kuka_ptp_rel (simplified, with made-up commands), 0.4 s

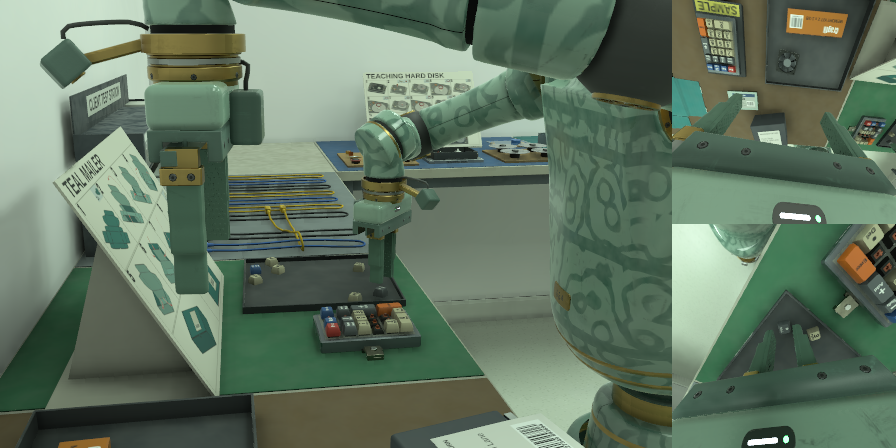R joints 68 41 -73 125 109 -122 -27, 389 -151 43, 1 1 -100, 54 84 1, 25. L joints 119 49 -97 71 142 -124 65, 575 385 257, 0 0 -100, 0 -100 0, 110. Torso joints 268. Base. Camera 495 866 408, -3 -96 -27, -100 3 0

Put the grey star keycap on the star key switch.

R: PTP_REL {A1 -2.10, A2 -0.40, A3 0.08, A4 -0.90, A5 -2.62, A6 0.80, A7 -2.46}
